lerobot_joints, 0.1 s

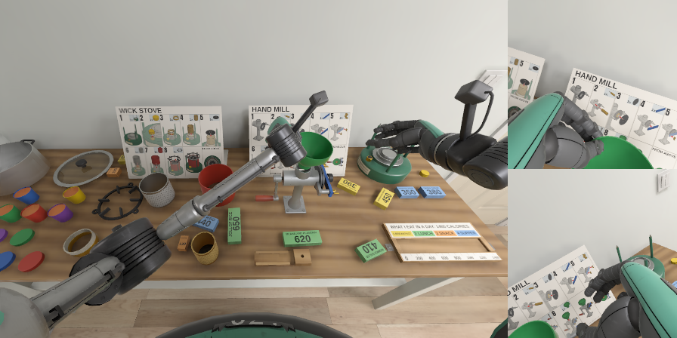R joints -26 66 24 134 37 -48 106, 468 -301 360, 57 59 -57, 71 -70 -1, 36, tips 15 21 124, 24 72 126, 6 72 125, -10 40 66, -21 39 60. L joints 41 2 -55 95 -10 -76 110, 546 -125 308, 46 -59 -66, -82 -57 -5, 0, tips 16 -40 124, 20 -53 126, 4 -53 125, -12 -48 121, -27 -49 110. Torso joints 448. Base. Head 0 46. Camera 81 -1 649, 70 0 -72, 0 -100 0
{"right_j1.pos": -25.9, "right_j2.pos": 65.5, "right_j3.pos": 23.7, "right_j4.pos": 133.8, "right_j5.pos": 36.7, "right_j6.pos": -48.3, "right_j7.pos": 106.5, "right_grip.pos": 37, "right_thumb_x.pos": 14.7, "right_thumb_y.pos": 21.5, "right_thumb_z.pos": 124.2, "right_index_x.pos": 24.0, "right_index_y.pos": 72.1, "right_index_z.pos": 125.7, "right_middle_x.pos": 5.9, "right_middle_y.pos": 72.3, "right_middle_z.pos": 125.5, "right_ring_x.pos": -9.8, "right_ring_y.pos": 40.2, "right_ring_z.pos": 66.1, "right_little_x.pos": -21.0, "right_little_y.pos": 39.1, "right_little_z.pos": 59.7, "left_j1.pos": 40.8, "left_j2.pos": 2.1, "left_j3.pos": -54.6, "left_j4.pos": 95.1, "left_j5.pos": -10.4, "left_j6.pos": -76.0, "left_j7.pos": 110.0, "left_grip.pos": 0, "left_thumb_x.pos": 15.7, "left_thumb_y.pos": -40.1, "left_thumb_z.pos": 124.4, "left_index_x.pos": 20.5, "left_index_y.pos": -52.7, "left_index_z.pos": 125.6, "left_middle_x.pos": 4.2, "left_middle_y.pos": -53.2, "left_middle_z.pos": 125.4, "left_ring_x.pos": -12.4, "left_ring_y.pos": -47.7, "left_ring_z.pos": 121.2, "left_little_x.pos": -27.3, "left_little_y.pos": -48.9, "left_little_z.pos": 109.7, "t1.pos": 448.4, "forward.pos": 0.0, "left.pos": 0.0, "turn_left.pos": 0.0, "pan.pos": -0.1, "tilt.pos": 45.7}

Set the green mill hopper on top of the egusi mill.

{"right_j1.pos": -25.9, "right_j2.pos": 65.5, "right_j3.pos": 23.8, "right_j4.pos": 133.9, "right_j5.pos": 36.7, "right_j6.pos": -48.3, "right_j7.pos": 106.5, "right_grip.pos": 37, "right_thumb_x.pos": 14.9, "right_thumb_y.pos": 21.6, "right_thumb_z.pos": 124.2, "right_index_x.pos": 23.9, "right_index_y.pos": 72.1, "right_index_z.pos": 125.8, "right_middle_x.pos": 5.9, "right_middle_y.pos": 72.9, "right_middle_z.pos": 125.5, "right_ring_x.pos": -9.8, "right_ring_y.pos": 40.2, "right_ring_z.pos": 66.1, "right_little_x.pos": -21.6, "right_little_y.pos": 39.2, "right_little_z.pos": 59.2, "left_j1.pos": 40.6, "left_j2.pos": 2.1, "left_j3.pos": -54.7, "left_j4.pos": 95.0, "left_j5.pos": -10.6, "left_j6.pos": -75.7, "left_j7.pos": 110.2, "left_grip.pos": 0, "left_thumb_x.pos": 19.3, "left_thumb_y.pos": -61.0, "left_thumb_z.pos": 115.5, "left_index_x.pos": 20.5, "left_index_y.pos": -41.3, "left_index_z.pos": 120.8, "left_middle_x.pos": 4.9, "left_middle_y.pos": -46.2, "left_middle_z.pos": 121.9, "left_ring_x.pos": -11.9, "left_ring_y.pos": -46.4, "left_ring_z.pos": 120.1, "left_little_x.pos": -27.2, "left_little_y.pos": -48.9, "left_little_z.pos": 109.7, "t1.pos": 448.4, "forward.pos": 0.1, "left.pos": 0.0, "turn_left.pos": 0.0, "pan.pos": -0.1, "tilt.pos": 45.7}
